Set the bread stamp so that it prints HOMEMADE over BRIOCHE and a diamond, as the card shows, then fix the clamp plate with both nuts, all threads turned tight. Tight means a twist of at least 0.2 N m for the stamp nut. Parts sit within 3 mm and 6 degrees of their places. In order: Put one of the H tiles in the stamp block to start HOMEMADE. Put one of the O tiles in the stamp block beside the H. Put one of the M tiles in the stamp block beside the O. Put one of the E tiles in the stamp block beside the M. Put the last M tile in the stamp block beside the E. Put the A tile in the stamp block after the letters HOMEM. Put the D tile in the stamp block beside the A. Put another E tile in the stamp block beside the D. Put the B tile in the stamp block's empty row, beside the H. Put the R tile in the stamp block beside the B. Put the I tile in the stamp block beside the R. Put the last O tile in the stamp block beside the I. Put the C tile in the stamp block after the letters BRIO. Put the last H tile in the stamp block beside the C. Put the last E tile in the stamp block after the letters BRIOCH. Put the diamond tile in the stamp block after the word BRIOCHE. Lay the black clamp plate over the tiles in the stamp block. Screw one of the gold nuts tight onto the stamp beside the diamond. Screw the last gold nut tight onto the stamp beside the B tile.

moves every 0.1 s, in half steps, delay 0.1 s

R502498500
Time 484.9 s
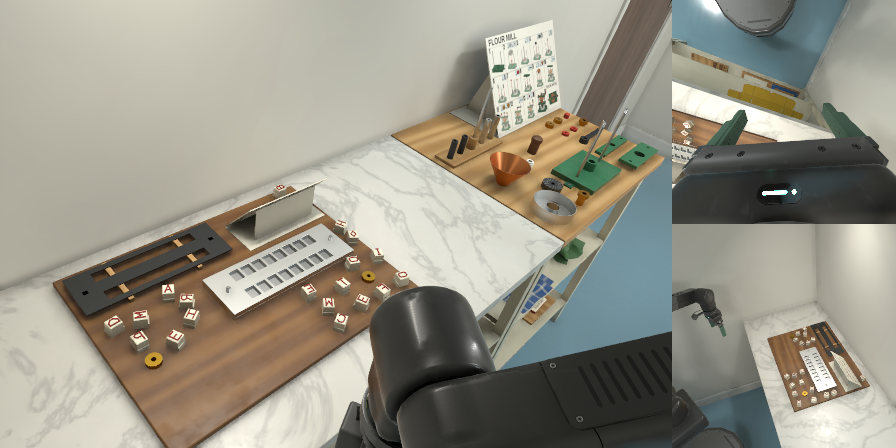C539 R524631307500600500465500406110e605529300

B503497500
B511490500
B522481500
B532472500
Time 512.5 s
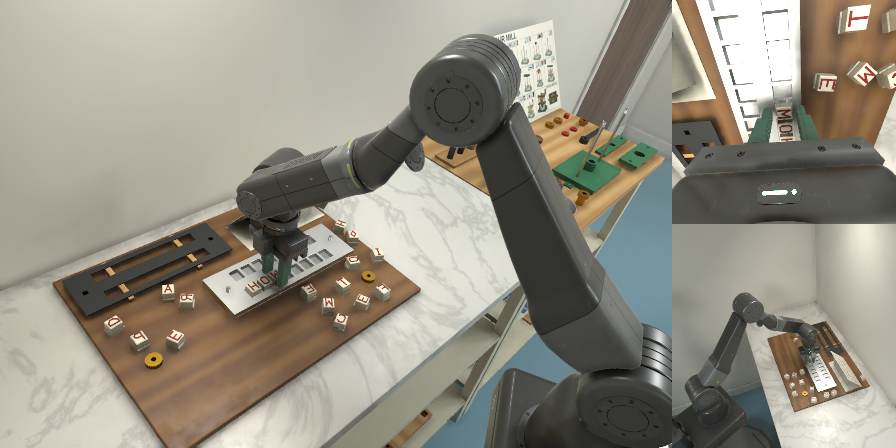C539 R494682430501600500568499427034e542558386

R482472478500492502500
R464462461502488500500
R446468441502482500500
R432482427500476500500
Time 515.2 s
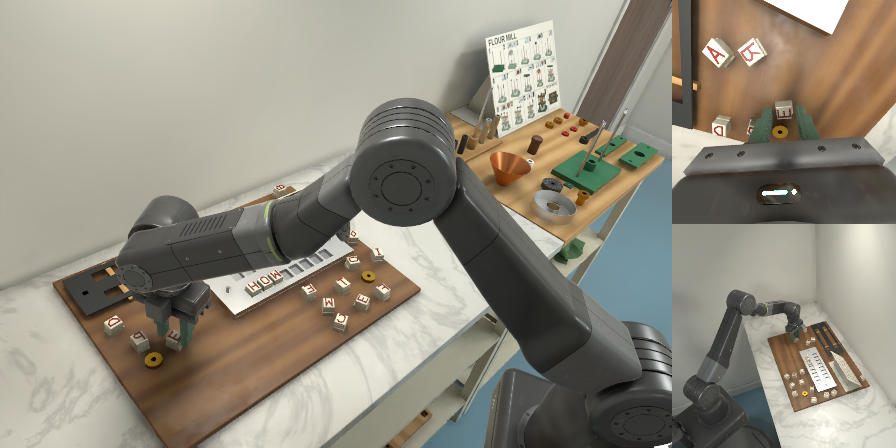C539 R457684391500600500593500464034e525569363

R502502500
hold
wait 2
R502496500
R507490505500502500500
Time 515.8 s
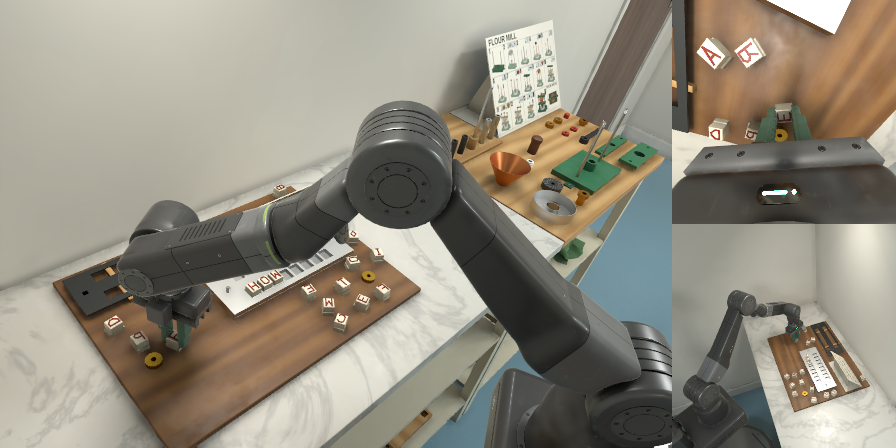C539 R457685391500600500593500464021e525570363

R518480515500504500500
R538460537500510500500
R557442557500518500500
R572442572500522500500
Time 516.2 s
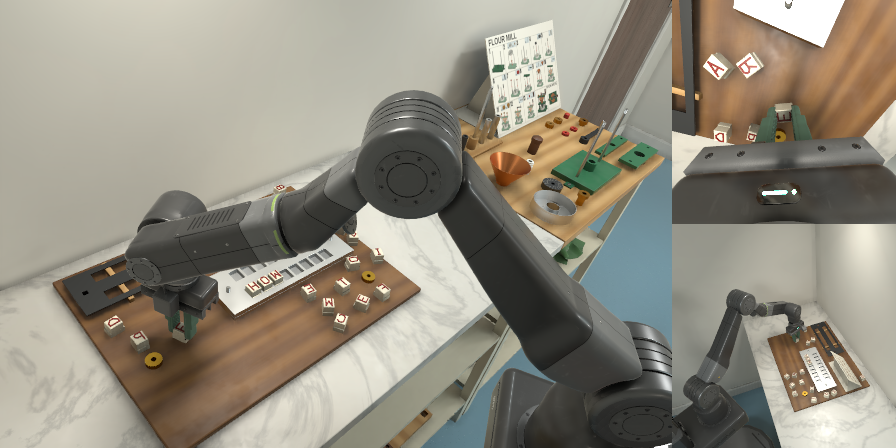C539 R460681395500600500592500460021e528566365

R579458578500522500500
R581478580500524500500
R579492580500524500500
R581500580500524498500
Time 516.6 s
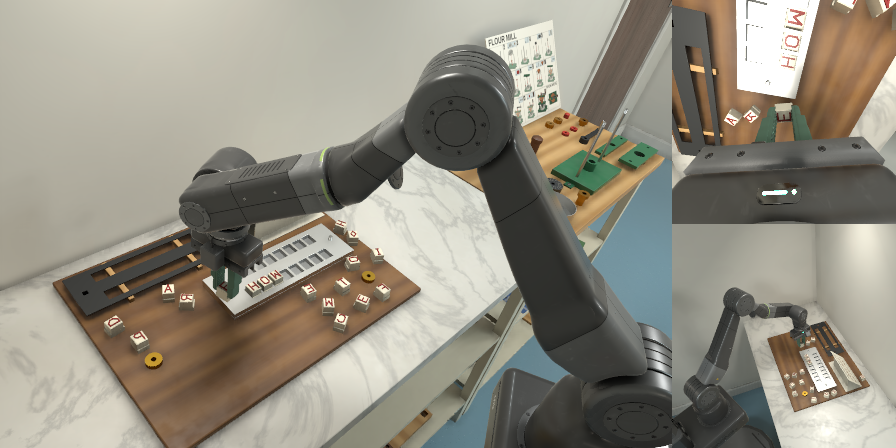C539 R477672411499600500583500445021e539556373

R579506580500524498500
R574514573500522500500
R566520563500520500500
R545518543502514500500
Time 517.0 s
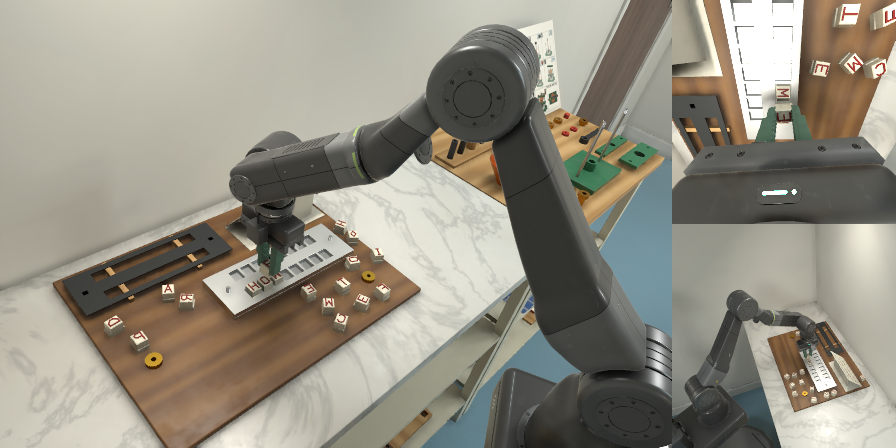C539 R493673428500600499573500431021e546554383

R524510523
R511502508500502498500
hold
hold
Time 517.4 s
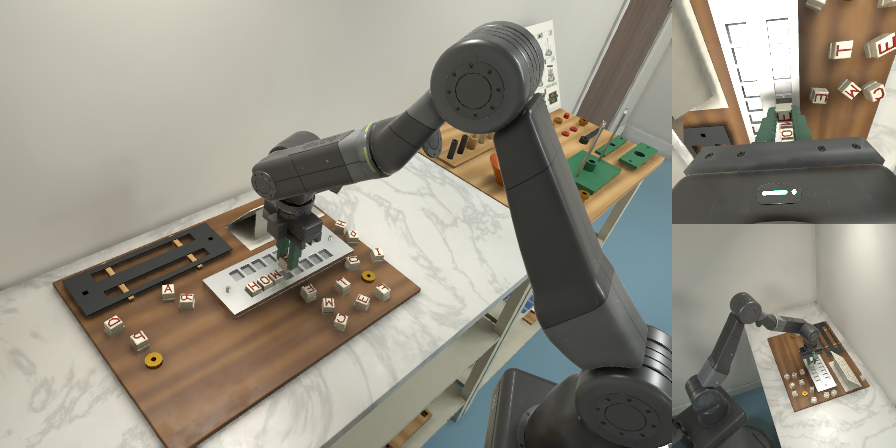C539 R500676435500600500568500427021e548554387

hold
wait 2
R501500496
hold
R501498496
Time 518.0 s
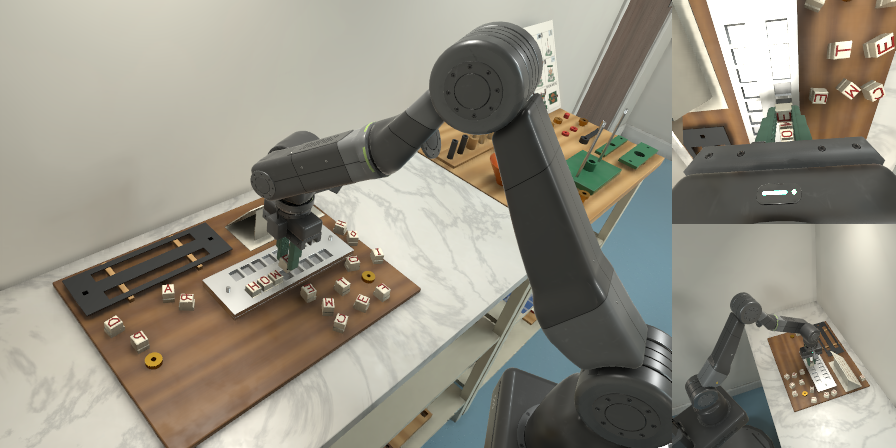C539 R500676434500600500568499426021e547554387

hold
hold
R502508500502498500500
R502518500502496500500
R502522498500496500500
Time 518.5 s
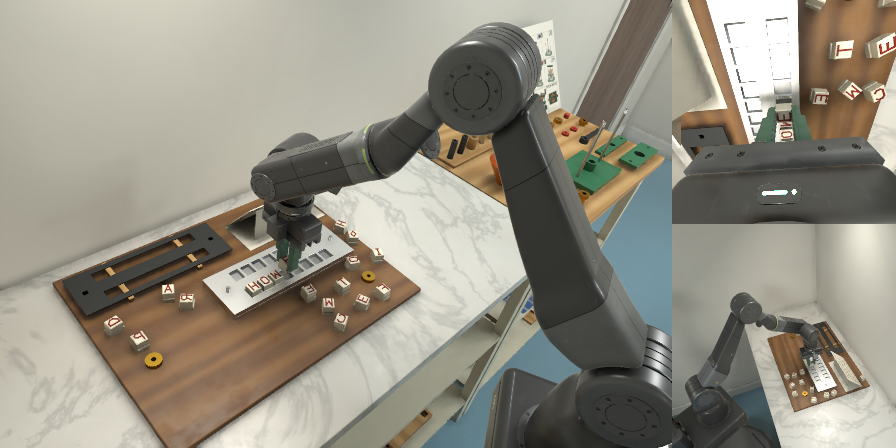C539 R500678434500600500568500427021e547554387

R502522498
R502520498
R502516498
R500508498
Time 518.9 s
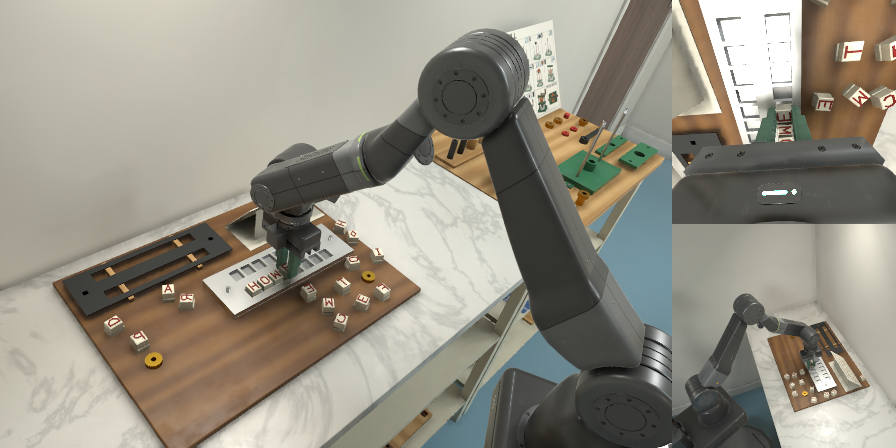C539 R500682434500600500569500428021e545557388

hold
hold
R500500498500500502510
R500500498500500502509
hold
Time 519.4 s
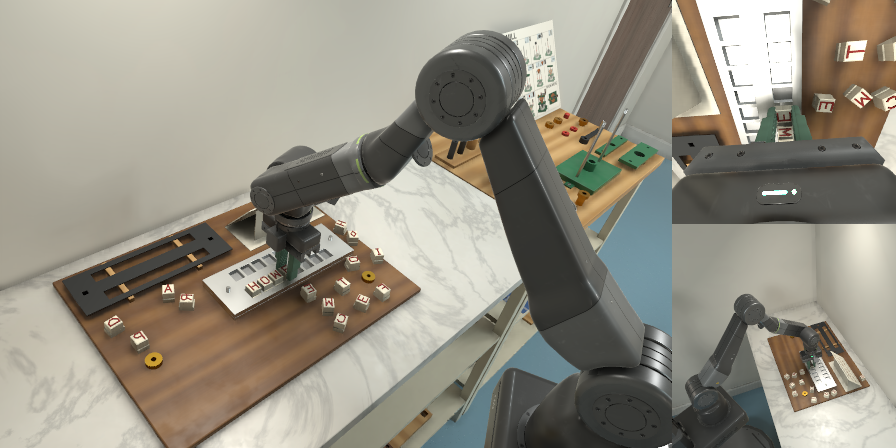C539 R500683434500600500569500428021e545558389

hold
R502494500
R502488500
R505476495500504500500
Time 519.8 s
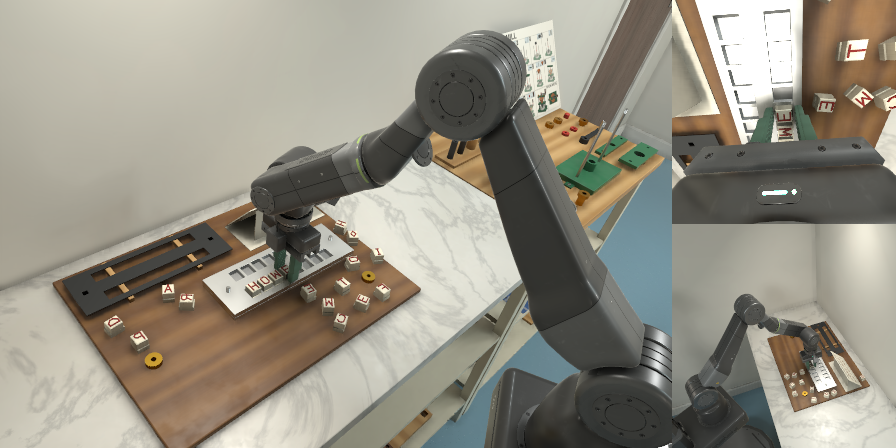C539 R500683434500600500569500428030e545557389

R512462488500510500500
R531462473500528500500
R557476454500554500500
R576494439500570500500
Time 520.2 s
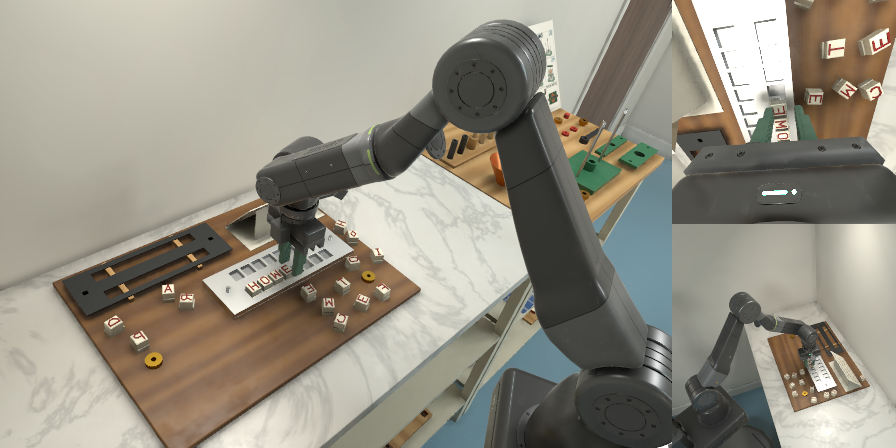C539 R503677432500600500562500421030e549552386

R581512434500576498500
R567518445500564498500
R541514465500540500500
R519506483500518500500
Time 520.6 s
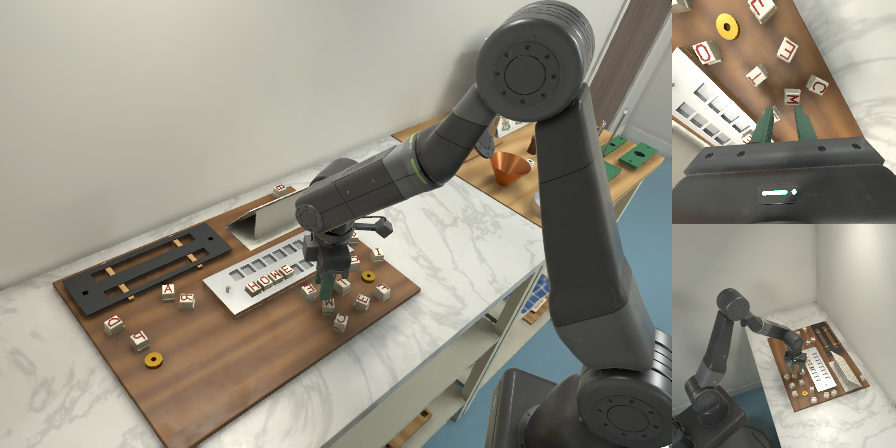C539 R518678419500600500515500401030e556545380

hold
R502500498
hold
hold
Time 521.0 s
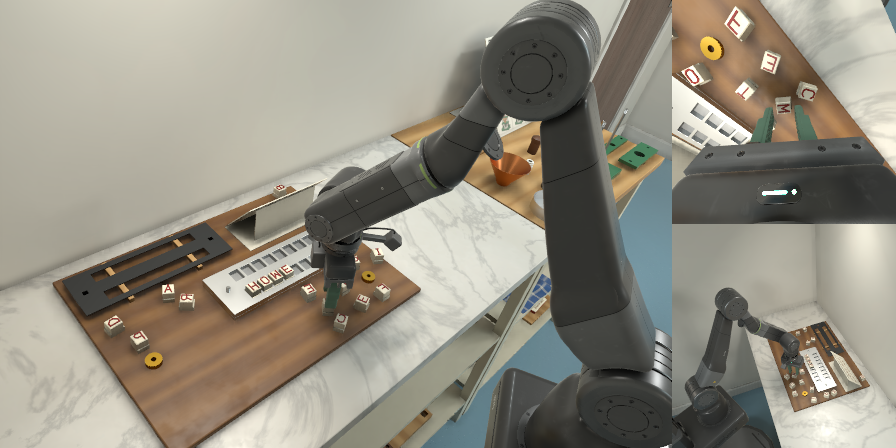C539 R520679417500600500507500400030e556544379

R502508498
R502520498500502500500
R502526498
R502524498500500500470
R502514498
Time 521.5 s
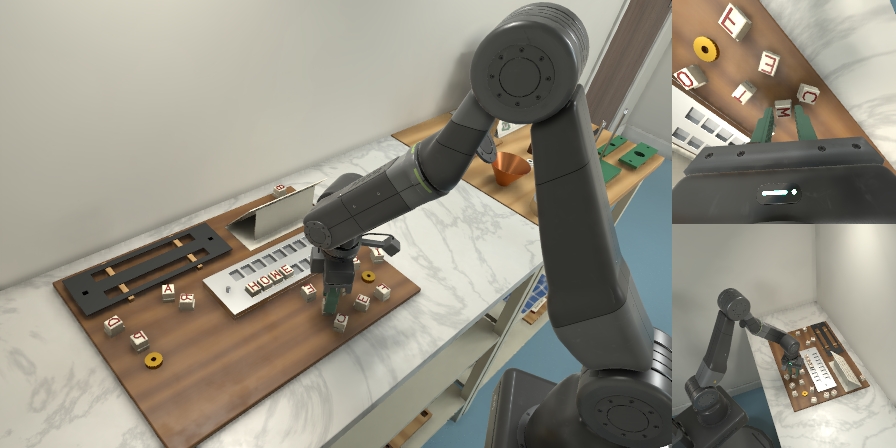C539 R521683417500600500506500400030e554546380

hold
hold
hold
hold
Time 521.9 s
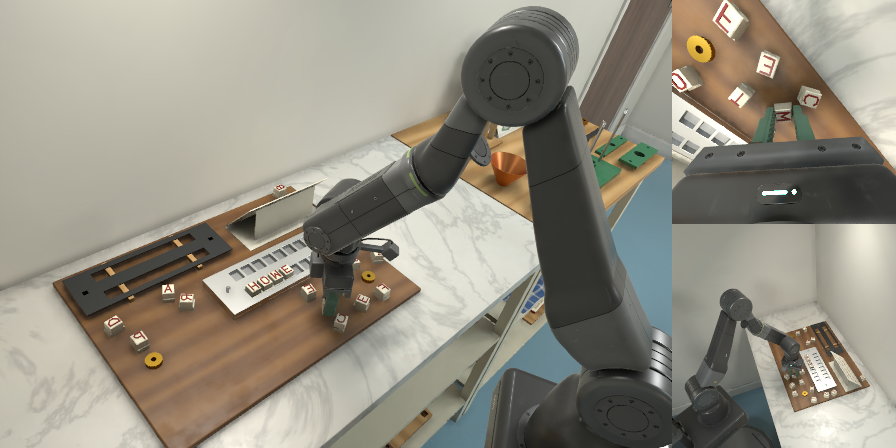C539 R521685417500600500506500400021e553547381

R502498500
R502492500
R497480504500496500500
R487458516500484502500
R475444534500468500500
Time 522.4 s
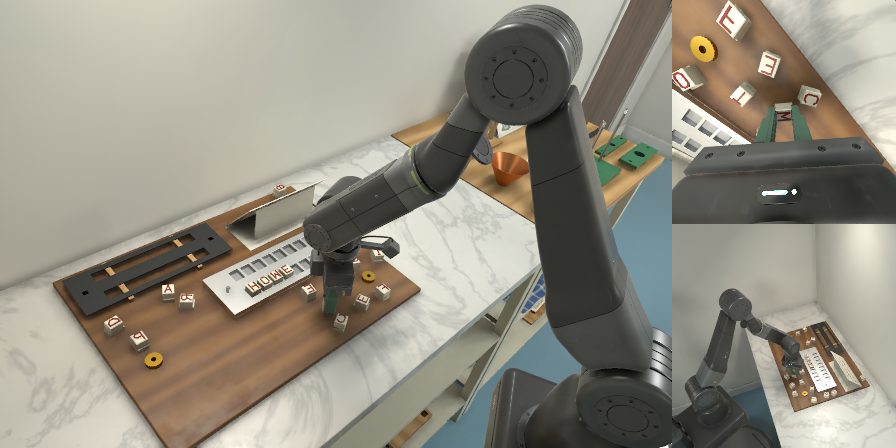C539 R520683418500600500508500400021e554547380

R460450554500450500500
R447466568500438500500
R446492571500436500500
R454514563500442500500
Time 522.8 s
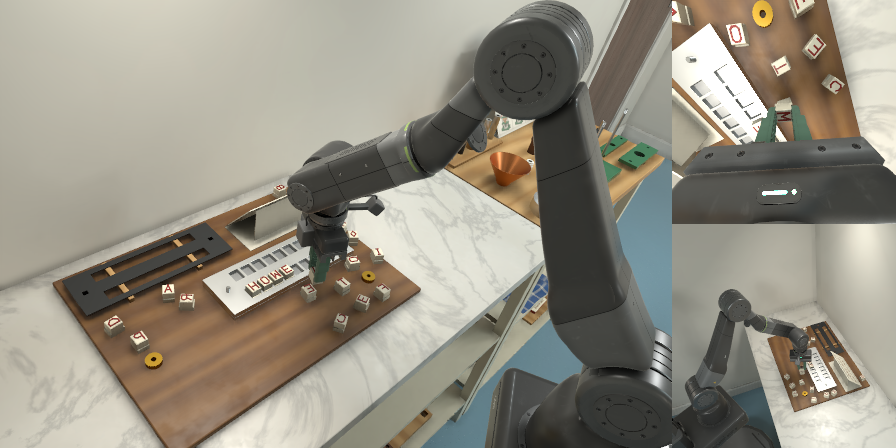C539 R512673428500600500541500409021e555547383

R468518543500460500500
R484510521502478502500
R497502508
R500500500
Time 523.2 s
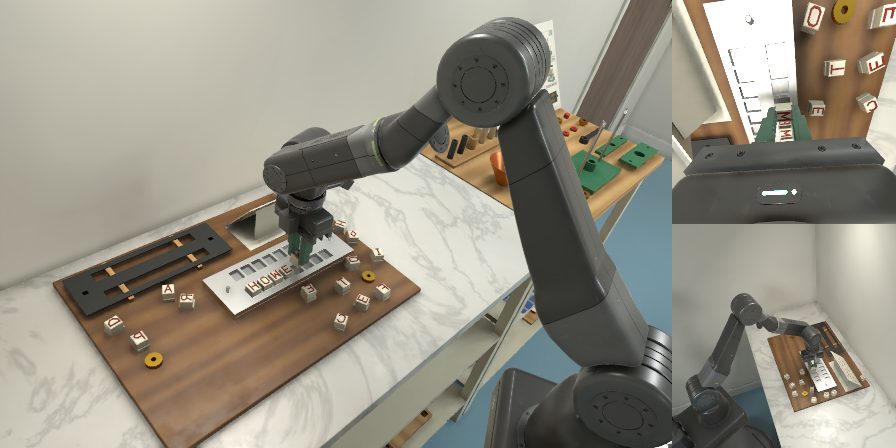C539 R505676439500600499567499426021e550553389

R500498498500500500500
hold
R500500498
R500508498500498500500
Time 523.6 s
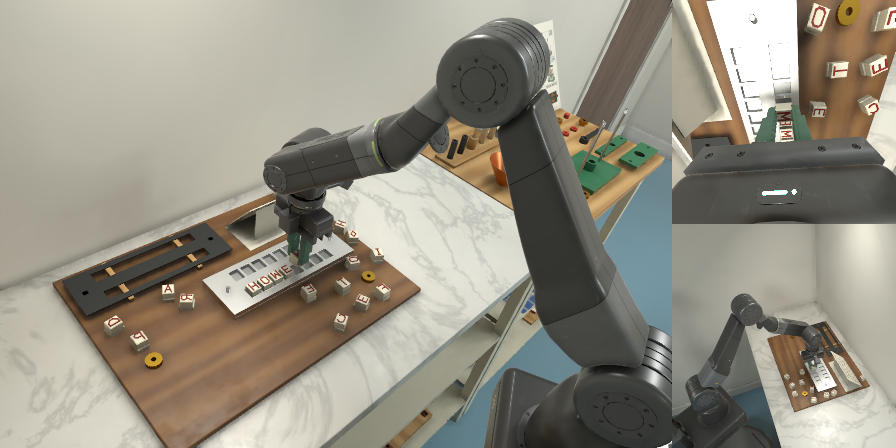C539 R505676439500600500568500426021e550554390

R500516498500496500500
R500520498
R500522498
R502520498
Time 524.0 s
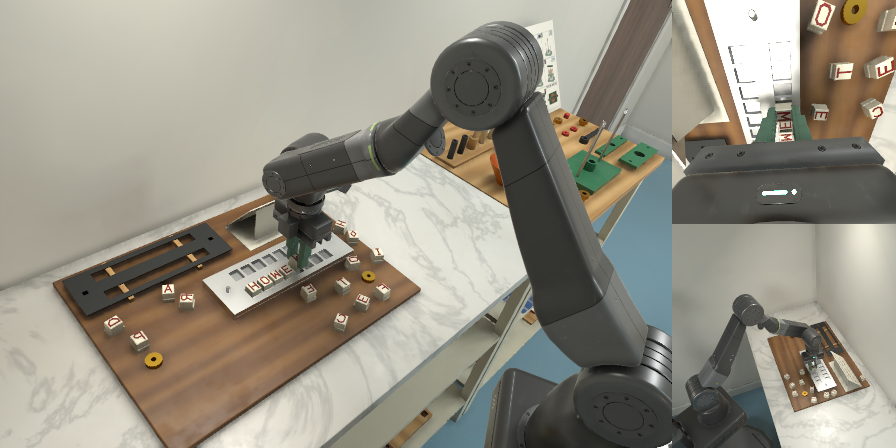C539 R504679439500600500569500428021e548555390

R500516498
R500512498
hold
hold
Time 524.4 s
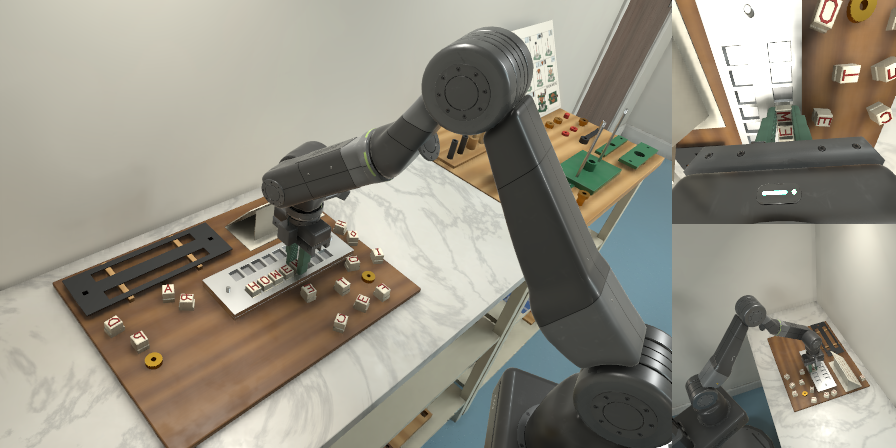C539 R504683439500600500569500428021e547557391

R500500498500500500513
hold
hold
hold
